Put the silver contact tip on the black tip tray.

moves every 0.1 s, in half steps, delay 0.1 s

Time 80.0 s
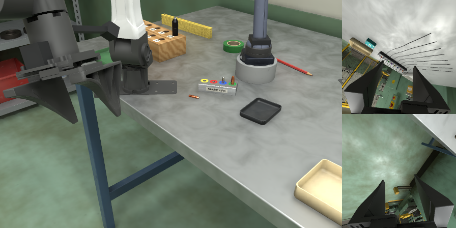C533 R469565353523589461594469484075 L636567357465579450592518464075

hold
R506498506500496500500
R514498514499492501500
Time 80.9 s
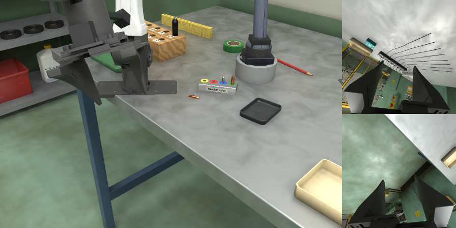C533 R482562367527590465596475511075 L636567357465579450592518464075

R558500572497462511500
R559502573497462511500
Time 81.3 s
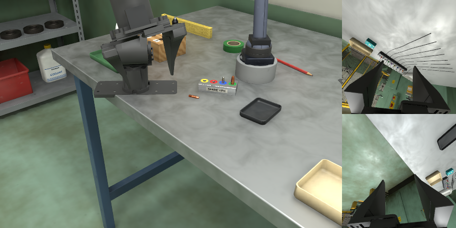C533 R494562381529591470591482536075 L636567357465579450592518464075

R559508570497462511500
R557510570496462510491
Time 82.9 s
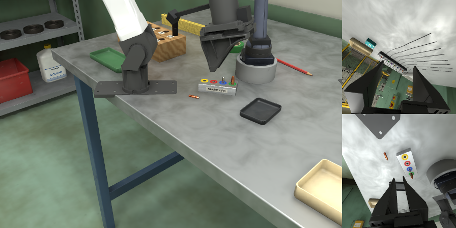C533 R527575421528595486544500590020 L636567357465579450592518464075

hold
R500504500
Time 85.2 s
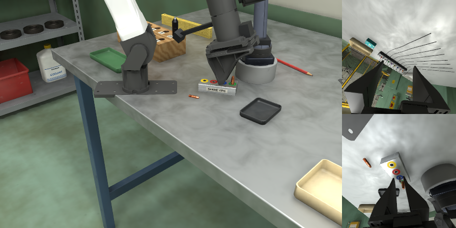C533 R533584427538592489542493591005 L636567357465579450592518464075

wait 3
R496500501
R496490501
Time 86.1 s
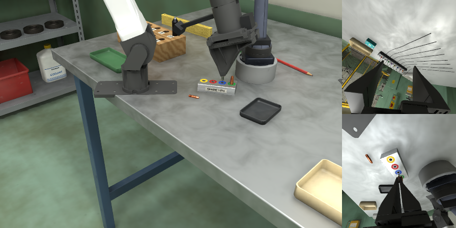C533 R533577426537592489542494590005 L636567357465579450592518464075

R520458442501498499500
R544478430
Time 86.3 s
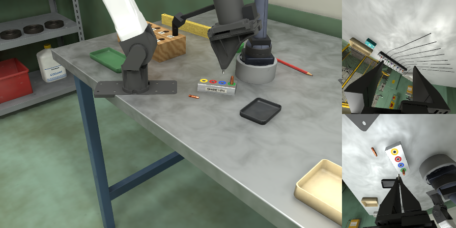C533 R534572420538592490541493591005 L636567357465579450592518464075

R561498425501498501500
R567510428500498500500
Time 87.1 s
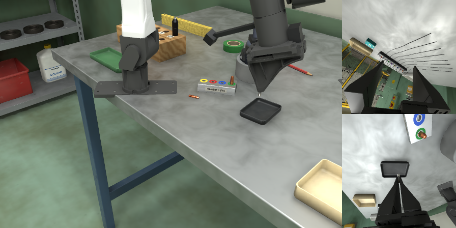C533 R550579402538592491540492591005 L636567357465579450592518464075

R501512499
hold
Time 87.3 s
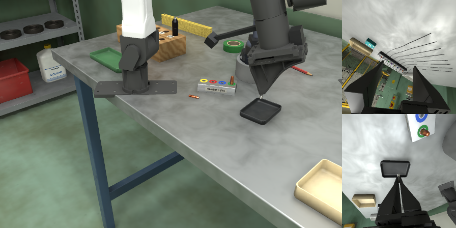C533 R550580402538592491540492591005 L636567357465579450592518464075

hold
hold
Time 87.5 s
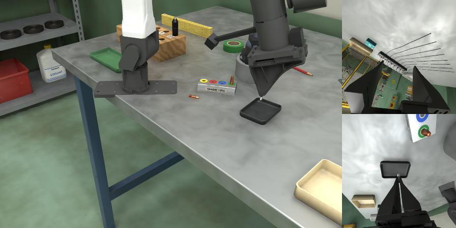C533 R550580401538592491540492591005 L636567357465579450592518464075

hold
R499516499497498500500
R499526499494498500500
R497532497493500501500
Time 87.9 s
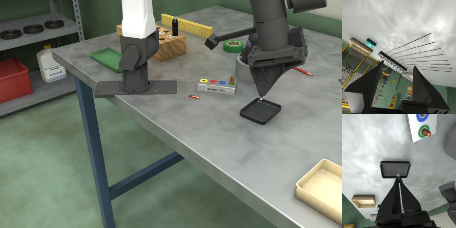C533 R550581401539592490539493592005 L636567357465579450592518464075

R499528499494500500500
R500522500
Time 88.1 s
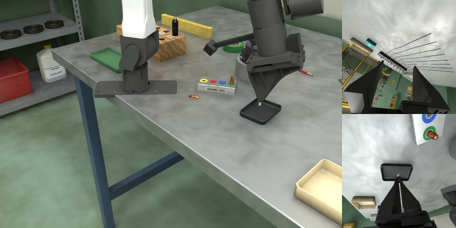C533 R550584401538592488540496592005 L636567357465579450592518464075

R500518500
R503512500
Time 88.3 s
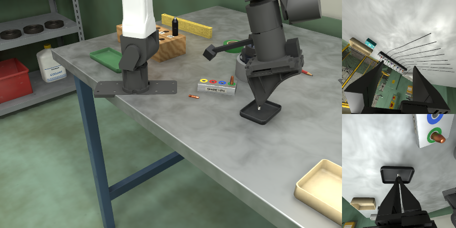C533 R550586401539591487540496592005 L636567357465579450592518464075

R501512501
R500514500
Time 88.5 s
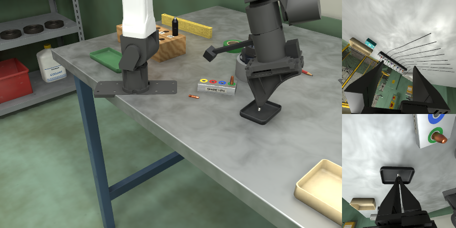C533 R550586401539591487540496592005 L636567357465579450592518464075

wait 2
R499514501499498501517
hold
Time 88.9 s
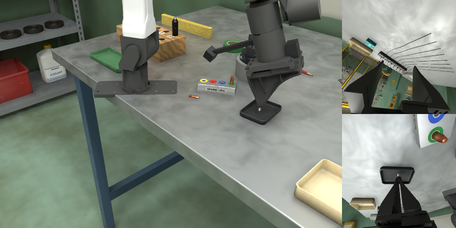C533 R550586401539591487539496592007 L636567357465579450592518464075

hold
hold
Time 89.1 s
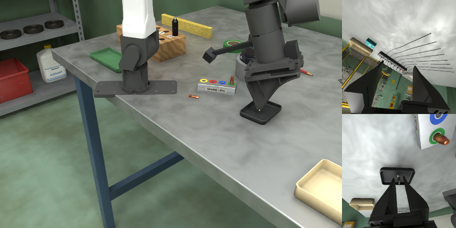C533 R550587401539591487539496592022 L636567357465579450592518464075

R501502501
R501490501
R499470501501500501519
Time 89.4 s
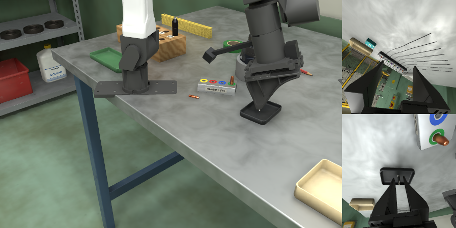C533 R550586401539591487539497592022 L636567357465579450592518464075

R497448500
R493432501499500499525
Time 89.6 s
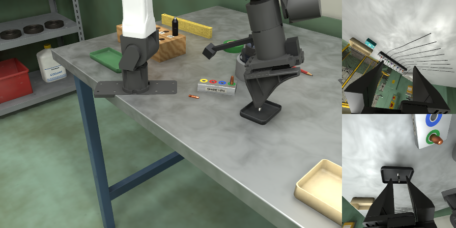C533 R549582401538592488539496592041 L636567357465579450592518464075

R483426505
R473430509499500499515
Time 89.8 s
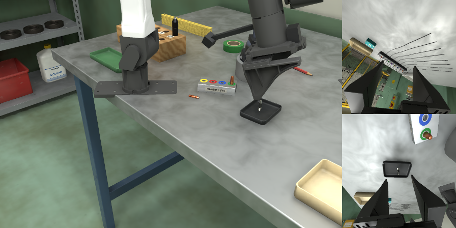C533 R548575402538591487539497592060 L636567357465579450592518464075

R466438511
R467450512
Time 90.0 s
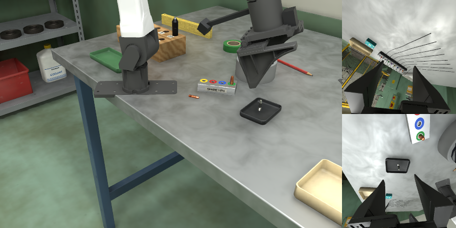C533 R544569403538591487539497592075 L636567357465579450592518464075

R471462511
R477474505500500500500
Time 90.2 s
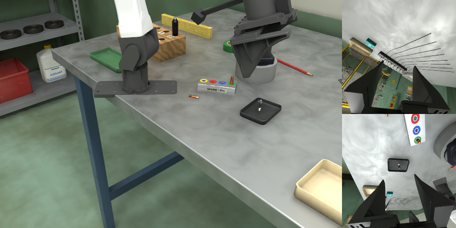C533 R542565404538591487539497592075 L636567357465579450592518464075

R483482502
hold
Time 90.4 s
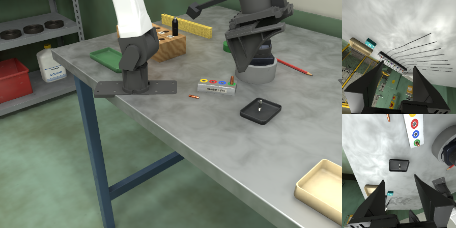C533 R540564404538592487539496592075 L636567357465579450592518464075

R497494500
hold
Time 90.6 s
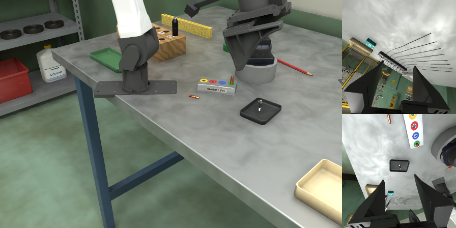C533 R539563405538592487539497592075 L636567357465579450592518464075

hold
hold
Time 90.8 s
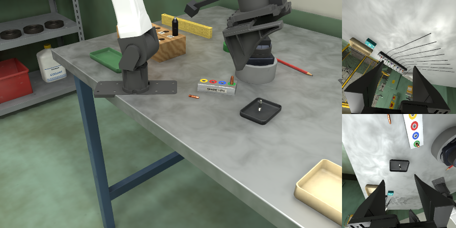C533 R539563405538592487539497592075 L636567357465579450592518464075

hold
hold
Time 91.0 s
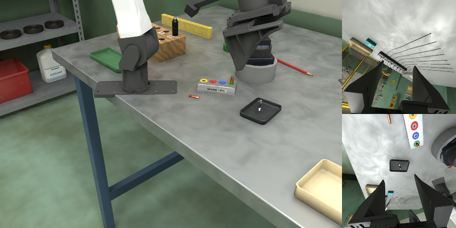C533 R539563405538592487539497592075 L636567357465579450592518464075

hold
hold
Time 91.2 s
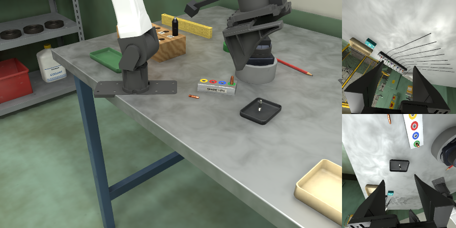C533 R539563405538592487539497592075 L636567357465579450592518464075

hold
hold
hold
hold
hold
hold
hold
hold
R500496500
done
